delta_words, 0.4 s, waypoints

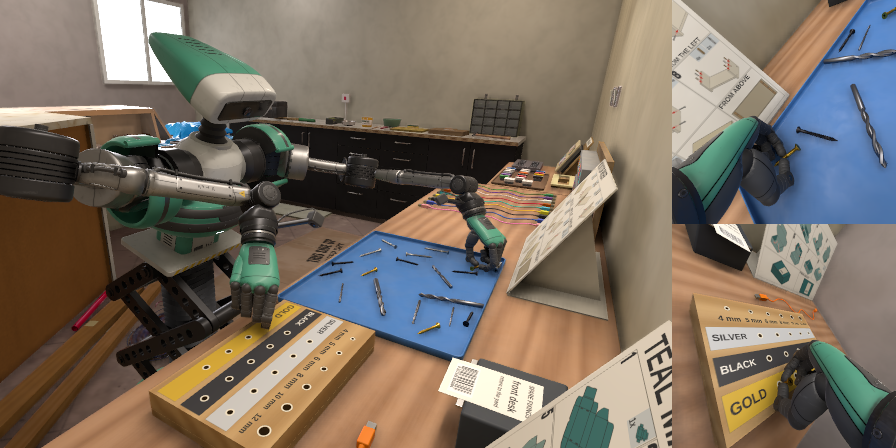R -107 386 595, -5 99 -11, 17 -10 -98, 0, tips 18 35 106, 19 52 107, 6 44 65, -10 42 58, -21 41 53. L 376 428 940, -5 100 -3, -55 -1 83, 0, tips 17 -36 105, 19 -54 106, 6 -43 72, -10 -40 64, -21 -39 57. Base. Camera 426, 1 32 95, 100 -4 0

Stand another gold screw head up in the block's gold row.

R down 2 tipaway 0 open 1t500498500i500502500m500500500r500500500l500500500 L up 9 tipaway 0 open 1t500499500i500502500m500500495r500500495l501500497 B500500500
